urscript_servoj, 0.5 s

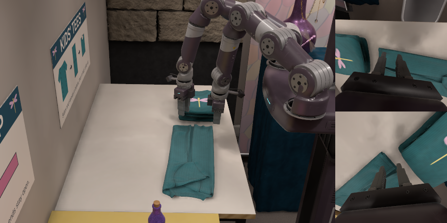R joints 6 62 3 102 1 15 -158, 452 -231 83, -2 1 -100, -49 -87 0, 32. L joints -50 63 -4 110 75 8 -29, 309 -153 97, 0 -21 -98, 9 97 -21, 29. Torso joints 825. Base. Camera 435 1358 967, 5 -87 -49, -100 -6 2
servoj([0.1065, 1.0748, 0.0445, 1.7808, 0.0133, 0.2561, -2.7492]) # right
rq_move(168) # right
servoj([-0.8687, 1.0993, -0.0770, 1.9151, 1.3052, 0.1456, -0.5114]) # left
rq_move(176) # left
set_torso([0.825])
set_base([0.000, 0.000, 0.0000])

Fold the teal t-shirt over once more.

servoj([0.0390, 0.9793, 0.4174, 1.3880, 0.0035, 0.3636, -2.7438]) # right
servoj([-0.8695, 1.1373, -0.1800, 1.9758, 1.2765, 0.1466, -0.4818]) # left
set_torso([0.820])
set_base([0.000, 0.000, -0.0002])
